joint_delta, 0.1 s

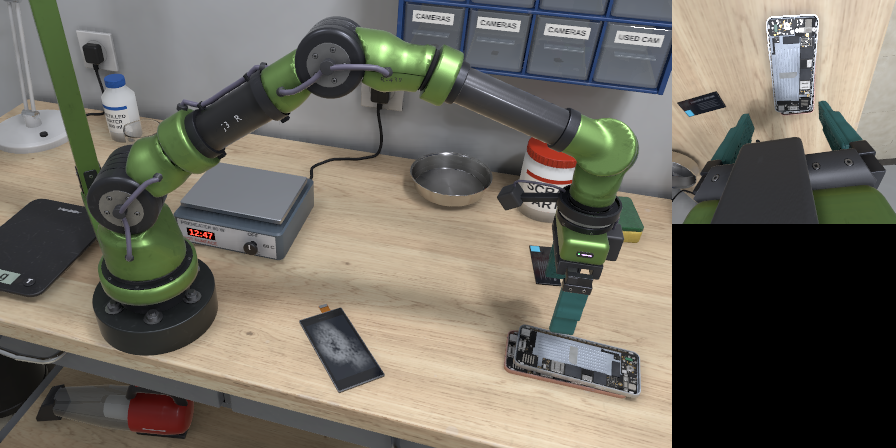R joints 30 50 -11 61 -16 83 -23, 452 -318 98, -1 0 -100, -65 -76 0, 94. Camera -86 -697 656, 38 70 -60, 88 -47 1

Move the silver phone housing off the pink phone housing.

R522570491411509519524500
